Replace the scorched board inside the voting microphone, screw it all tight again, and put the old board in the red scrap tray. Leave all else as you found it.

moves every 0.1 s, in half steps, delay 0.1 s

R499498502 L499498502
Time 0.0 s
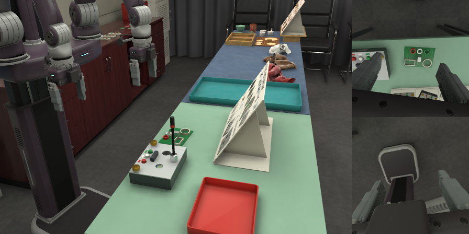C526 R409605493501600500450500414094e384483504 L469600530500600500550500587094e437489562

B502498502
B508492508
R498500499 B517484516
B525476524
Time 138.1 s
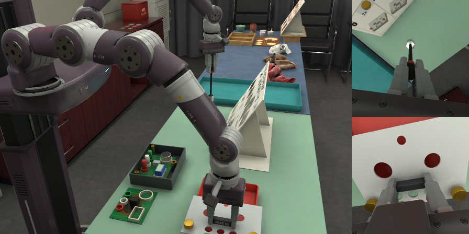C526 R526645399501600500596499472047e479537418 L534606567500600500405500468013e481503556

R473448538500522500500
R459472561500534500500
R448488578501544503500
R444494587501550503500
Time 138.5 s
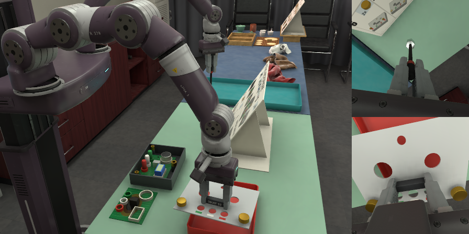C526 R520637408502600500589498454047e477523424 L534606567500600500405500468013e481503556

R440498592501552503500
R440498592501554503500
R438498591502554501500
R439498589502552501500
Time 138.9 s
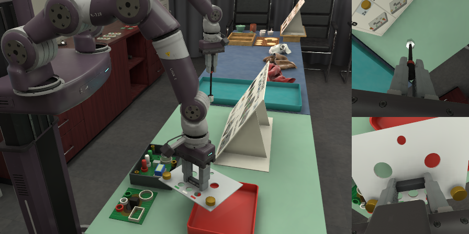C526 R508636428501600499563499423047e477515435 L534606568500600500405500468013e481503556

R439498589502552501500
R440498590501552503500
R440498590501554503500
R440498590502554501500
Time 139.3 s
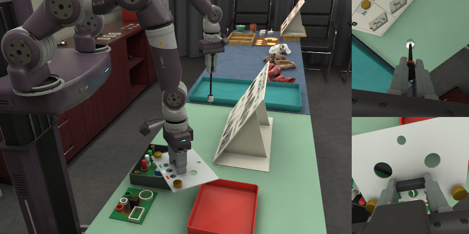C526 R496636447501600499529499404047e475511449 L534606568500600500405500468013e481503556

R439498589500552500500
R440498585500552500500
R448504578500548500500e475504570 Le502500501
R455514566500540500500
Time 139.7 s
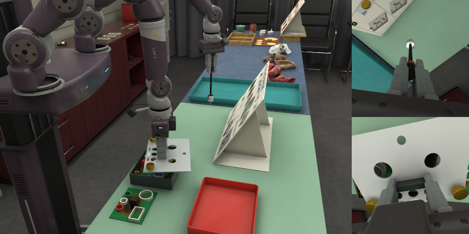C526 R484636466501600500490500401047e471510465 L534606568500600500405500468013e481503556

R468526541499524502500
R486534518498512499500
R496524505
Re471512492
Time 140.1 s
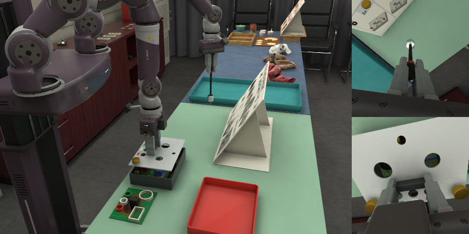C526 R478643474500600499474500403047e472516471 L534606568500600500405500468013e481503555

Re469504487
Re467506486
hold
hold
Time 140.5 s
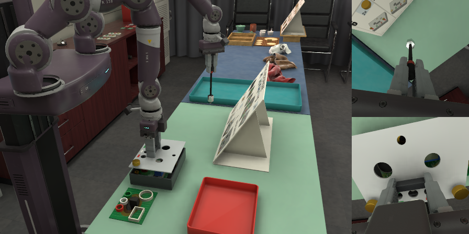C526 R478643474501600499474500403047e472516472 L534606568500600500405500468013e481503556

R500506496503500499500
R499514497505502498500
R500512500507502499500e502516490 Le502500501
R497508501e502512494
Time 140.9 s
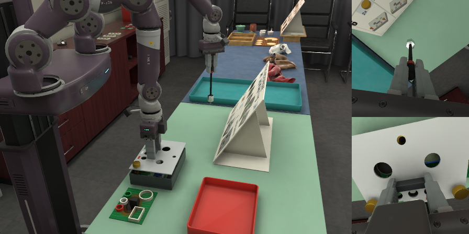C526 R478645474501600502473502404047e472518470 L534606568500600500405500468013e481503556

R496506498
R496506498
hold
R499500497
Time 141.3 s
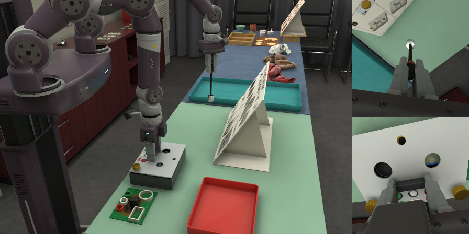C526 R478647474501600503473503404047e472520470 L534606568500600500405500468013e482503556

hold
R497500497498498499500
R497500497496498500500
R496502498
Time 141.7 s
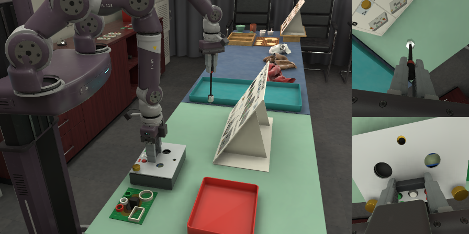C526 R479647474501600502474502404047e471520470 L534606568500600500405500468013e482503556

R497502501497500501500e478508500 Le502500501
R498502499497498501500e477510499 Le502498501
R496502498498498499500e486508498 Le502498501
R497502497
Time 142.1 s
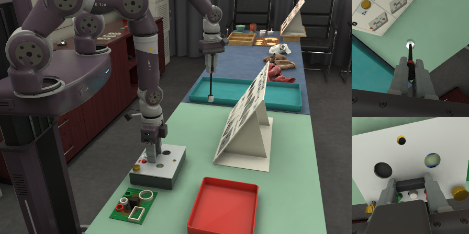C526 R478648474501600500475500403047e467522470 L534606568500600500405500468013e482502556

hold
R498500499
hold
hold
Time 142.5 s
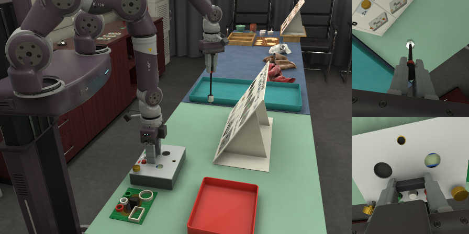C526 R478649474501600500475501403047e467522470 L534606568500600500405500468013e482502556

R501500498497500501515
hold
R500500500500500500500
hold
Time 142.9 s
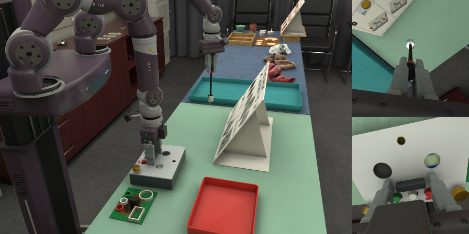C526 R478649474501600500475500403062e467522470 L534606568500600500405500468013e482502556

R499486497
R499466497
R494458493500478500500
R488462486500440500500
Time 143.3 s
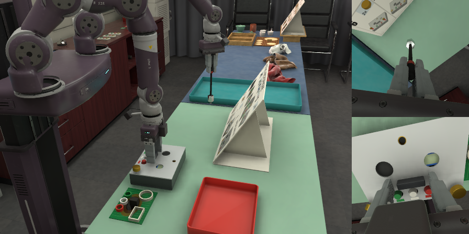C526 R479644474501600500477500403062e467517469 L534606568500600500405500468013e482502556

R484474480499412502500
R483488480499398502500
R483498478500396500478
R481502477500396500500
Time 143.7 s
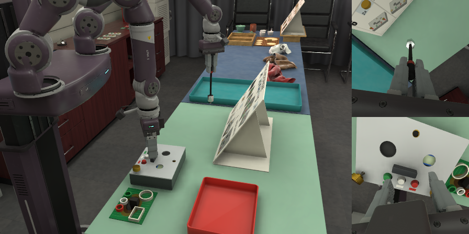C526 R476640470501600500542500409056e465513466 L534606568500600500405500468013e482502556

R481502477498396499500
R483500478498396499500
R483500480499396502500
R483502480499396502500
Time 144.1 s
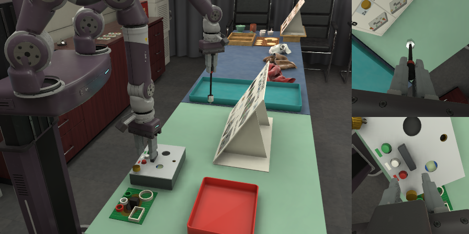C526 R472640465501600500594499466040e462514462 L534606568500600500405500468013e482502556

R481502477498396499500
R483502478498396499500
R481500479499396502500
R483500480499398502500
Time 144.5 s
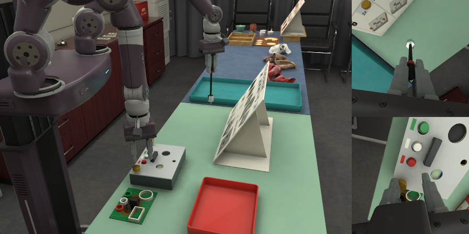C526 R469641461501600500590500543040e459514458 L534606568500600500405500468013e482502556

R483502480500400500500
R484502480500404500500
R487500484500428500500
R492500492500466500500
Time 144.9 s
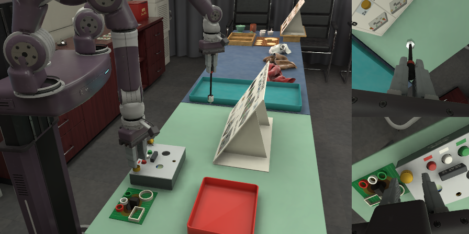C526 R465642457500600500538500592040e455515455 L534606568500600500405500468013e482502556

R496500498
hold
hold
R496510498
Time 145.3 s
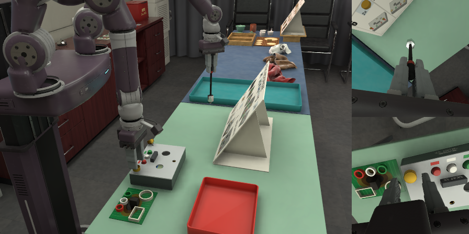C526 R465642457500600500530500595040e455515455 L534606568500600500405500468013e482502556

R496520498
R498524499
R498520499502500501500
R498512499
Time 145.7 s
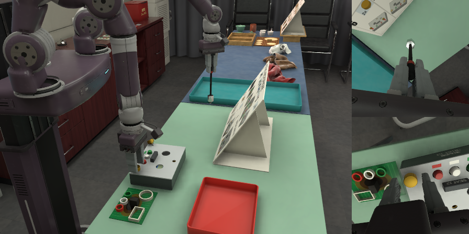C526 R465646457500600500531500595040e456520455 L534606568500600500405500468013e482502556

R498502499501500498460
R498498499
hold
hold
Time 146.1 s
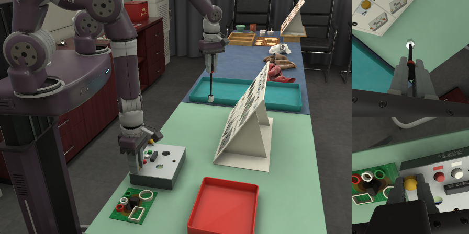C526 R465647456500600500530499595023e455520455 L534606568500600500405500468013e482502556

R498498499500508500500
R498500499500550500500
R498500499500594500500
R498500499500616500500
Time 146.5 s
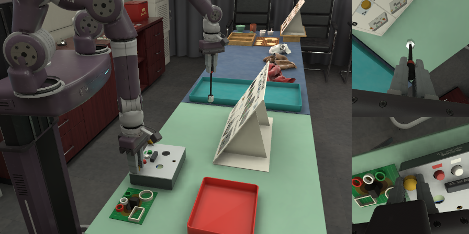C526 R465647456500600500554500584023e456520455 L534606568500600500405500468013e482502556

R498500499500618500500
R497500501500620500500
R497500501500620500500
R497500501500618500500
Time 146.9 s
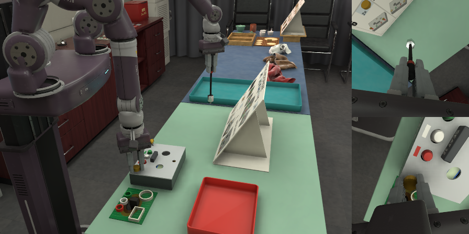C526 R465647456500600500599500510023e455520455 L534606567500600500405500468013e482502556

R497500501500618500500
R499500502500618500500
R499500502500618500500
R499500502500618500500
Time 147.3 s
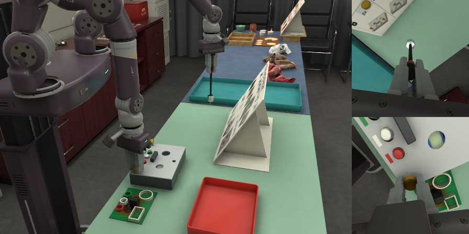C526 R465647456500600500570500429023e456520455 L534606568500600500405500468013e482502556

R499500502500618500500
R500500500500618500500
R500500500500618500500
R500500500500618500500
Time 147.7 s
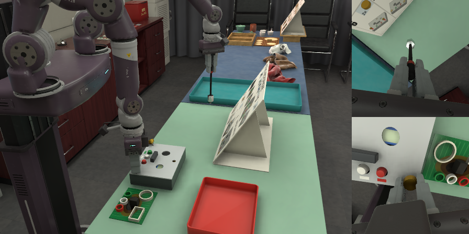C526 R465647456500600500489500401023e457520455 L534606568500600500405500468013e482502556

R500500500499618502500
R500500500499618502500e512500503
R498500499500620500500
R498500499500620500500e521500502 Le496508500
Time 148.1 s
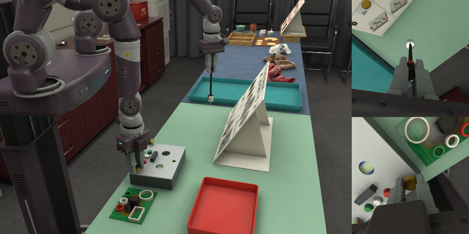C526 R465647457500600500416500446023e459520455 L534605568500600500405500468013e483502556

R498498499500618500500
R498498499500618500500
R498498499497618501500
R496498498497620501500
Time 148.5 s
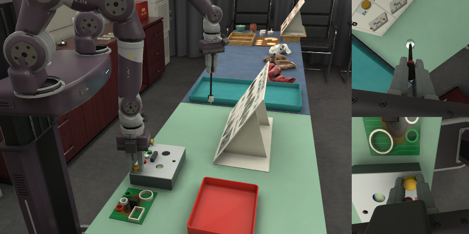C526 R465647457500600501405500532023e463520456 L534606568500600500405500468013e482503556

R496498498500612500500
R496498498500570500500
hold
hold
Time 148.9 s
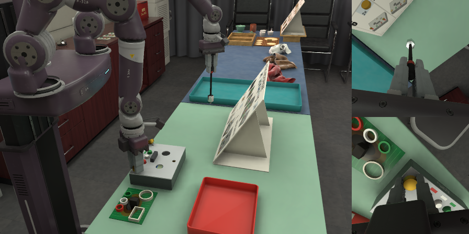C526 R465647457500600501444500583023e463520456 L534606568500600500405500468013e481503556

hold
R496498498500500500517
hold
hold
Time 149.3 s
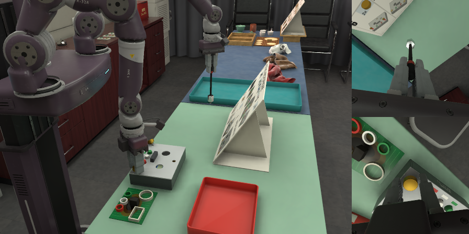C526 R465647456500600501444500583040e463520455 L534606568500600500405500468013e481503556

R498500499
R498500499500472500500
R498498499500426500500
R498498499500392500500
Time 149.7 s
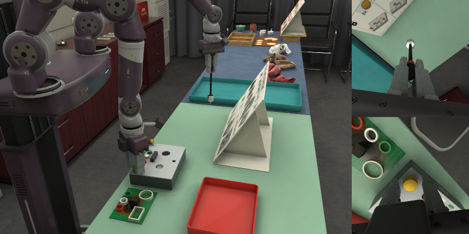C526 R465647457500600500425500566040e463520456 L534606568500600500405500468013e482503556

R496500498502382501500
R498498499503380499500e502500496
R498498499501380498500
R499500497500380500500
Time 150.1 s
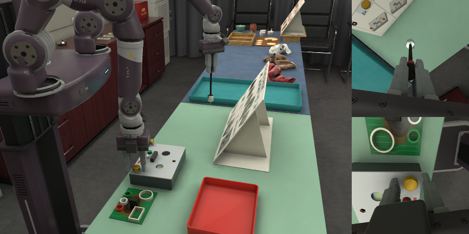C526 R465647457500600500401500483040e461520455 L534606568500600500405500468013e482502556

R498500499502382501500
R498498499503382499500
R497498497501380498500
R499498497500380500500
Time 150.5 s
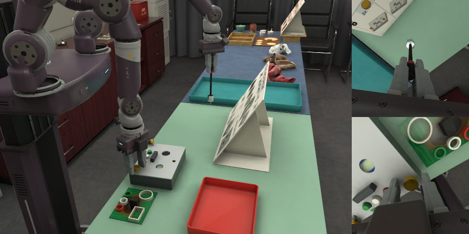C526 R465647457500600501452501412040e457520455 L534606568500600500405500468013e482503556

R498498499500382500500
R498500499500382500500
R499500497500382500500
R499498497500382500500
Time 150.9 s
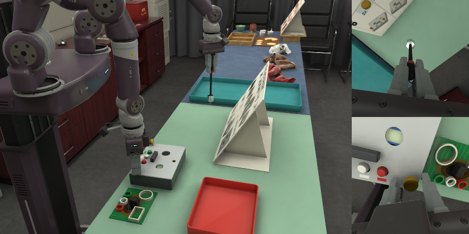C526 R465647457500600500539500408040e456521455 L534606568500600500405500468013e482503556

R498498499501382498500
R498498499501384498500
R498498499500382500500
R499498497500382500500
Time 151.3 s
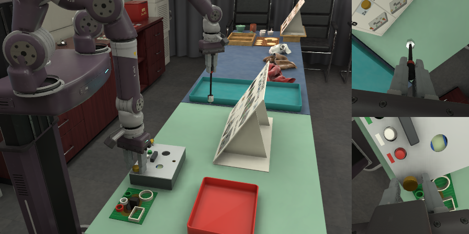C526 R465647457500600500596500473040e456521455 L534606568500600500405500468013e482503556

R499500497500384500500
R498500499500384500500
R498498499500382500500
R498498499501382498500
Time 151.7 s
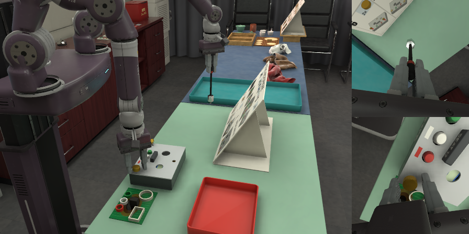C526 R465647456500600500581500558040e456521455 L534606568500600500405500468013e482503556

R498498499501382498500
R498498499500408500460
R498500499500458500500
R500500500500490500500
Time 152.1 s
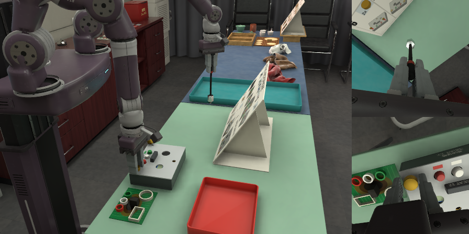C526 R465647457500600500531500595023e456520455 L534606568500600500405500468013e482503556

hold
R498500499500530500500
R498500499500576500500
R498500499500610500500
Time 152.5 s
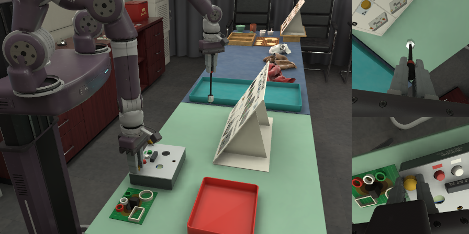C526 R465647456500600500553500585023e456520455 L534606568500600500405500468013e482503556

R498500499500620500500
R498500499500620500500
R498500499500618500500
R498500499500618500500
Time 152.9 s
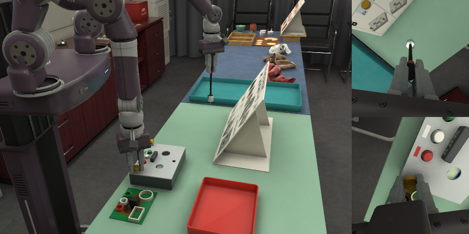C526 R465647456500600501599500511023e456521454 L534606568500600500405500468013e482503556

R500500500498620499500
R500500500498620499500
R500500500500618500500
R500500500500618500500
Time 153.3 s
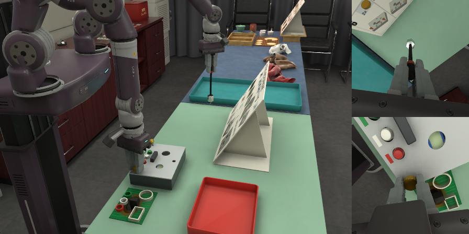C526 R465647456500600500571500429023e456521455 L534606568500600500405500468013e482503556

R500500500500620500500
R500500500500618500500
R500500500500618500500
R500500500498620499500
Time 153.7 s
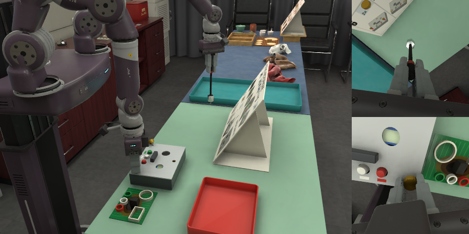C526 R465647456500600501489501401023e457520455 L534606568500600500405500468013e482503556

R500500500498618499500e506500502 Le500502500
R500500500499618502500e516500503 Le500504500
R500500500499618502500e521500502 Le500504500
R498500499500620500500
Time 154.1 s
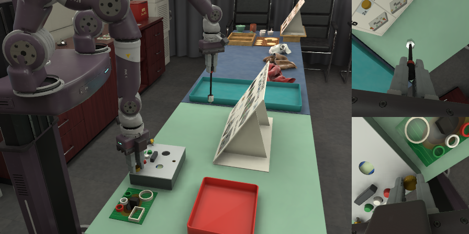C526 R465647457500600500416500446023e460520455 L534606568500600500405500468013e482503556

R498500499500620500500
R498500499497618501500
R498500499497618501500e514502502 Le500502500
R498500499500618500500
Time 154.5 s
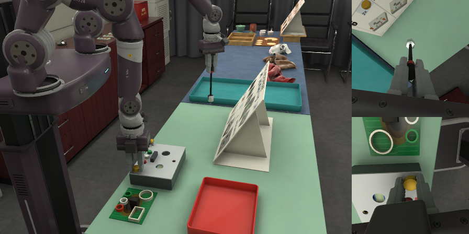C526 R465647457500600500406500533023e463520456 L534606568500600500405500468013e481503556

R498500499500618500500
R496500498500592500500
R496500498500544500500
hold
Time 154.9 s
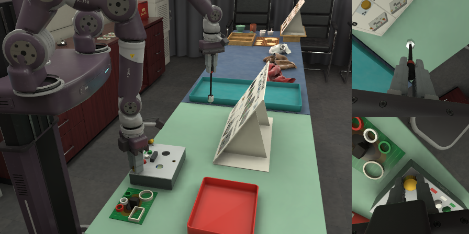C526 R465647456500600501444500583023e464520455 L534606568500600500405500468013e481503556

hold
R496500498500500500517
hold
hold
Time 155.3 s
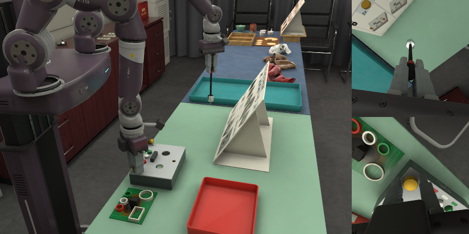C526 R465648456500600501444500583040e464520455 L534606568500600500405500468013e481503556

hold
R498498499500492500500
R498498499500450500500
R498498499500406500500
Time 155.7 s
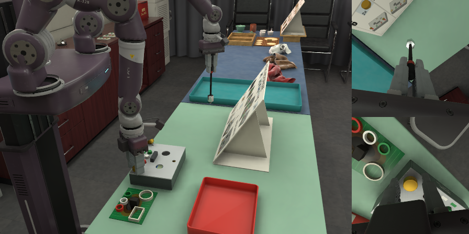C526 R465647456500600500432500573040e464520456 L534606568500600500405500468013e481503556

R500498500501386498500
R498500499503380499500
R498500499502380501500
R499498497500382500500e489500500
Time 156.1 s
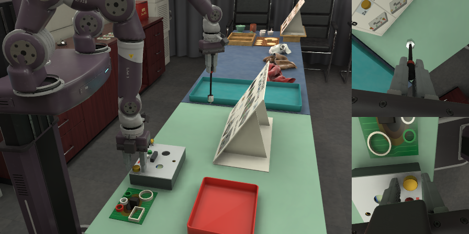C526 R465648457500600501400500494040e462520455 L534606568500600500405500468013e481503556

R499498497501380498500
R496498498500380500500
R498498499500380500500
R498500499500382500500
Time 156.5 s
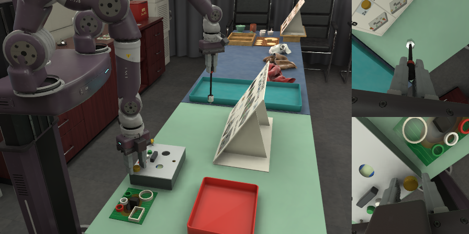C526 R465647457500600500442500418040e457521455 L534606568500600500405500468013e481503556

R498500499500382500500
R499498497502382501500
R499498497502382501500
R498500499500382500500
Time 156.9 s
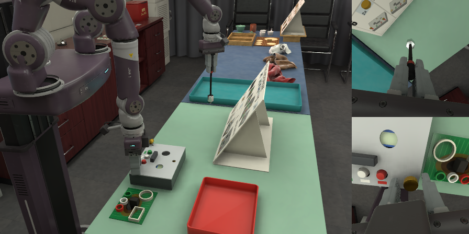C526 R465647456500600501528501404040e457521455 L534606568500600500405500468013e481503556

R498498499501382498500
R498498499501382498500
R496498498500382500500
R499498497500382500500
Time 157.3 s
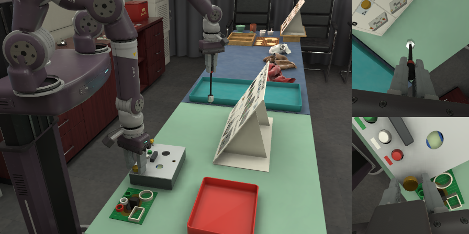C526 R465647457500600500593500462040e456521455 L534606568500600500405500468013e481503556

R501500498500384500500
R500500500500384500500
R498498499501382498500
R496498498501382498500
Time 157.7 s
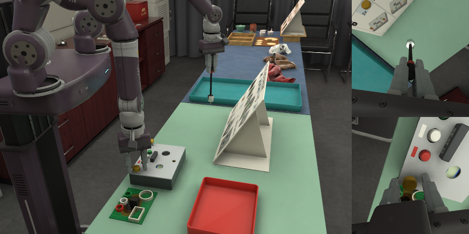C526 R465647457500600500587500549040e456521455 L534606568500600500405500468013e481503556

R498498499500384500500
R498500499500390500460
R498500499500432500500
R498498499500478500500
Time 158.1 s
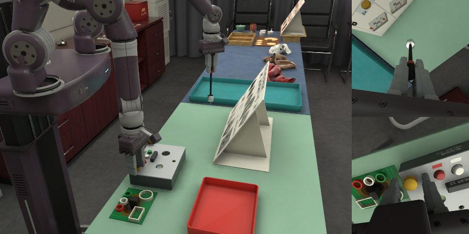C526 R465648457500600500532500595023e456521455 L534606568500600500405500468013e481503556

hold
R498498499500510500500
R498498499500550500500
R498498499500594500500
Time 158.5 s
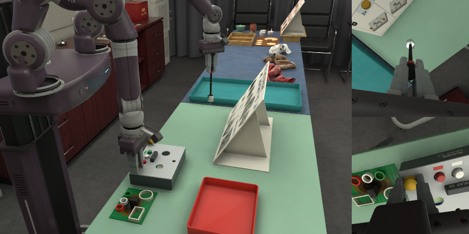C526 R465648456500600500545500589023e456521455 L534606568500600500405500468013e481503556

R498498499500616500500
R498498499500620500500
R498498499500620500500
R498498499500618500500
